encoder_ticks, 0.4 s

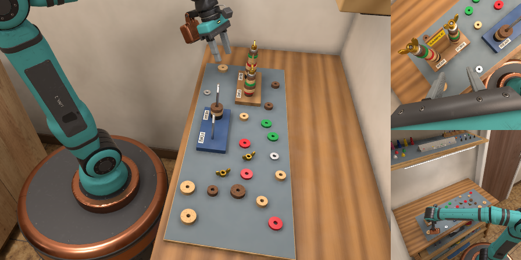R joints -40 -15 119 -26 69 -101, 478 234 132, 37 -22 -90, -51 -86 0, 50. Camera 497 -712 712, -8 70 -71, 99 12 0
1590,1883,3400,1755,2833,894,50

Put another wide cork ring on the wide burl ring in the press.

1510,1963,3402,1740,2790,1004,50
